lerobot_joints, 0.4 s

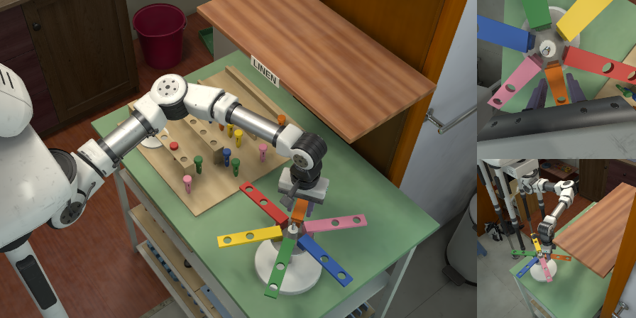R joints -11 106 91 84 74 91 -106, 727 -302 181, 0 0 -100, -55 84 0, 38. Torso joints 632. Camera 84 -879 1411, 39 50 -77, 80 -61 1
{"j1.pos": -11.0, "j2.pos": 106.1, "j3.pos": 91.3, "j4.pos": 83.5, "j5.pos": 73.8, "j6.pos": 90.5, "j7.pos": -105.7, "grip.pos": 35, "t1.pos": 631.8}

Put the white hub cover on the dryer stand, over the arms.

{"j1.pos": -12.3, "j2.pos": 106.7, "j3.pos": 90.2, "j4.pos": 84.5, "j5.pos": 73.3, "j6.pos": 90.5, "j7.pos": -105.7, "grip.pos": 32, "t1.pos": 631.8}
